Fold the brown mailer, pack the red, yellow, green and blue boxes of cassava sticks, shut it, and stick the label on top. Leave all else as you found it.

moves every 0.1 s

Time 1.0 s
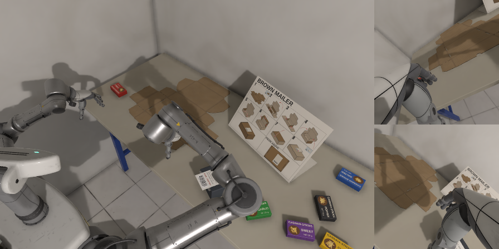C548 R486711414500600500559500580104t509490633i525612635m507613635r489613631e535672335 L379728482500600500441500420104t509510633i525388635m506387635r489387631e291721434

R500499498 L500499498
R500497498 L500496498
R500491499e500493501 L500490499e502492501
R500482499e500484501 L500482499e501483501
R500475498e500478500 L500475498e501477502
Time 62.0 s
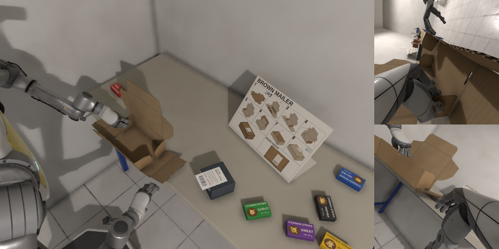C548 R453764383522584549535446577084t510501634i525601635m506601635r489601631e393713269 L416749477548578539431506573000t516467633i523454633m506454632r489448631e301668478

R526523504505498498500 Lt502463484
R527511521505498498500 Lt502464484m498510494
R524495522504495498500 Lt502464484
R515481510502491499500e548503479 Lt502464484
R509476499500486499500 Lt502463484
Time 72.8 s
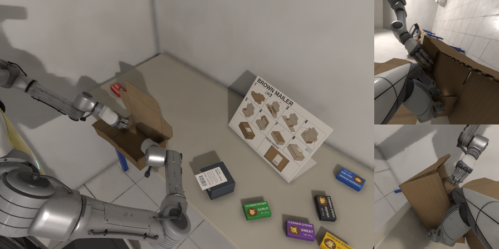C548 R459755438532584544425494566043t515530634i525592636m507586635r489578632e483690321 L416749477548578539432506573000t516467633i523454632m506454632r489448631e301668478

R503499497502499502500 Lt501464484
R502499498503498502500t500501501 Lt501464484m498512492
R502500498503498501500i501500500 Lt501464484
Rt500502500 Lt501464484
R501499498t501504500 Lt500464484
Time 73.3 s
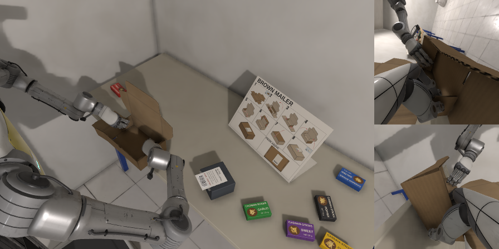C548 R460755438529582548423490563041t516532634i525592635m507586635r489579632e484689320 L416749477548578539432506573000t516467633i523454632m506454632r489448631e301668478

Lt500464484
Lt500464484
Rt500503499i499497500m500498500r500505499 Lt500464484
Rt502520492i499487499m500493498 Lt500464484
R498499500t504536483i498477497m500488497 Lt500464484
R496498502t505541478i498474496m500486497r500499500 Lt500464484
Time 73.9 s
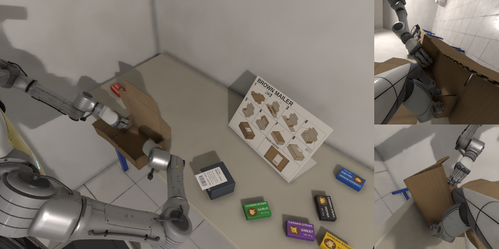C548 R461755437530582548423491563023t517543631i524583635m507581634r489583631e484689320 L416749478548578539432506573000t516467633i523454632m506454632r489448631e301668478

R494497504t503533482i499482496m500490497r500494499e501499506 Lt500464484
Rt503533482i499479495m499487497e501498506 Lt500464484m499511493
R497498501t503533482i499479495m499487497r500494499 Lt501464484
R499498500t503533482m499488497r500495500 Lt500464484
R500498499t502532482i499487497m500491498 Lt500464484i492523486m499509494
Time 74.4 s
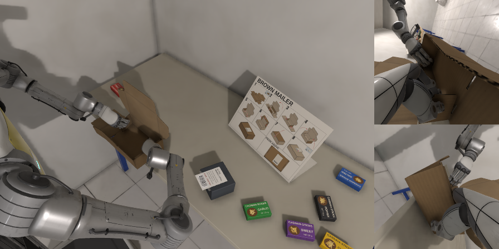C548 R460755438530583548423491564007t519549630i524573633m506572633r489575630e485689321 L416750478548578539431506572000t516467633i524453633m506455632r489448631e301668478

R501497498t502533482i499487497m500491498r500496500 Lt500464484
R502498497t502532481i499485496m500490497r500496500 Lt500464484
R501498497t502533481i499484495m500488497r500496500 Lt501464484i492522486
Rt501531482r500496499 Lt501464484
R499498499t499524488i500491498m500492498r500496499 Lt501464484m499510493
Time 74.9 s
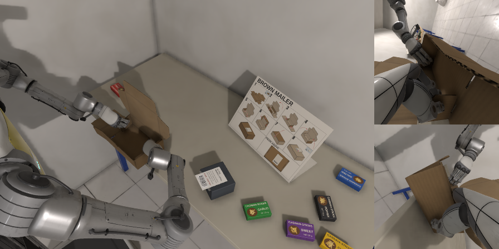C548 R461755437530583548423491564004t519551631i525571634m506571634r489572630e485689320 L416750478548578539431506572000t516467633i524454633m506455632r489448631e301668478

Rt498520490i500493498m500493498 Lt501464484
Rt498522488i499492497m500492497 Lt501464484
R499498499502500498500t497521489i499492498m500493498 Lt499477493i495513493m499506497
R500498502503503492500t496517492i500495499m500494498r500497500 Lt500496499i499502499m500501499
R501498506503506486500t494512495i500498500m500496499r500498500 Lt500501500i500499500m500499500r500499500
R504498509504508483500t493507497i500501500e474527498 L499502499
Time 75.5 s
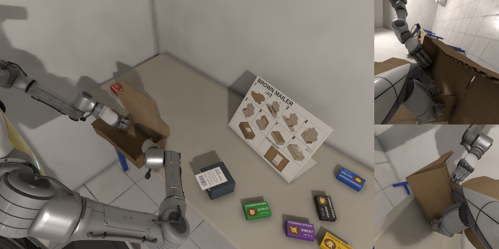C548 R462754439542577548426499567005t519551632i525572634m507572635r489572631e482691320 L416750477548579539431506572001t515471633i524453633m506454632r489448631e301668478

R506499509504509482500t494505498i500502500m500497499r500498499e467532497 L499502500t500499499i500499500m500498500r500498500
R507501508504510481500t494503499i500502501e462532498 L499500500t500499499r500498500
R506501506503509484500t495504499i499500500 L500499500t500502499i500496501m500496500r500495500
R504503502502506490500t496504499m499497499r500499499 L499499499t499505500i502486502m500487502r500491500
R501505499t496504499i500499500 L497495499t499508501i501482502m500485502r500490499
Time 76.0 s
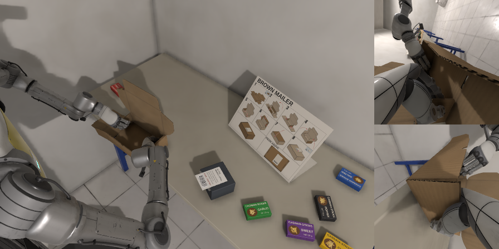C548 R465754443563564544436512576008t518549633i524573634m507572635r489572631e468703319 L415750478548579538432506573014t515475633i525444635m506446632r489441631e301668478

R500508498t496504498i500501500 L492484500t498511501i501479501m500482502r500486500
R501510499t496503498r501500500 L489477501499497500500t498513501i500482501m500482502r500485500
R500512498t496503499m500498500 L491481500496491499500t498512500i500484500m500481502r500482501
R500513498t500505498m500499500r500501501 L494487499493486498500i500487500m500483501r500484500
R500514497t500505499 L495489499492484497500t499507500i500488500m500486500r500486500
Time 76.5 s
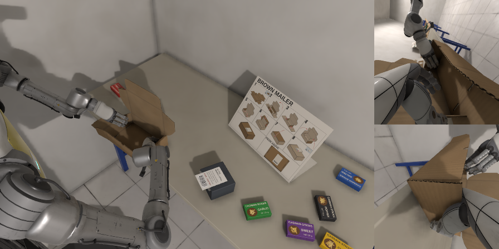C548 R465755443562566543435511575009t518548633i524574634m506572635r489573631e469703321 L411742478544581539422512562057t512491634i525418635m506418635r489417631e294664476

R501512497t500505498 L495488500492483497500t499508500i500489500m500488500r500488500
R501505497t500505499r500499500 L494489500492482498500t498509500i500489500m500489500r500489500
R501500497t500505498 L493490499492482498500t498510500i500489500m500489500r500489500
Rt500505499 L492491498492483497500t498511500i500489500m500489500r500489500
R500500498t500504498 L491491497492483497500t499510499i500490500m500490500r500490500
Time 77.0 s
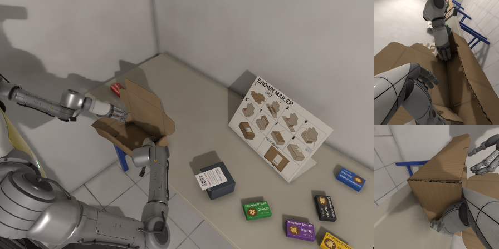C548 R465755443563565543436512576009t518549633i524574634m507573635r489573631e468704320 L407737479535585538408523532090t509506634i525400636m506400635r489399632e285672467

R500501498t500504498m500498499 L490492497493483498500t499505499
Rt500504498 L490494497493483498500t500501500
Rt500503499 L490496497492482498500t500498501
Rt500503499 L489497497492482498500
Rt500503499 L489497497493483498500t501497500
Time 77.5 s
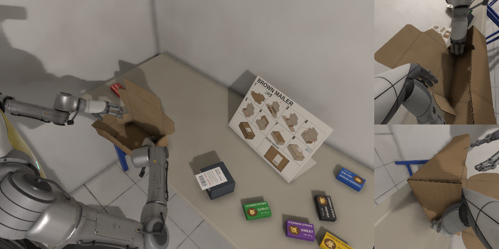C548 R465755443563564543436512576009t518549633i524574634m507573635r489573631e467704320 L401735478526590535404529498096t509508634i525395636m506395635r489394632e279680455

Rt500504499 L489498496493483498500t500497500
Rt500504499 L489498496492483497500t500497500
Rt500503499 L489498496492482497500t500498500
Rt500503499 L489498497492482498500t500498500
Rt500503499 L489499497492483499500
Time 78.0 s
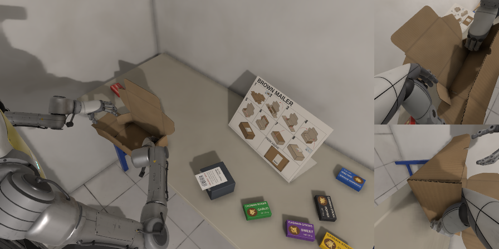C548 R465754443563564543436512576009t518549633i524574634m507573635r489573631e467704320 L395734476521594528412530464092t510503634i525395636m506395635r489394632e276689440

Rt500503499 L489499497492483498500e501514480
Rt500503499 L489498497493483498500
Rt500503499 L489498496493483498500
Rt500503499 L489498496492483498500
Rt500503499 L489499496492483498500
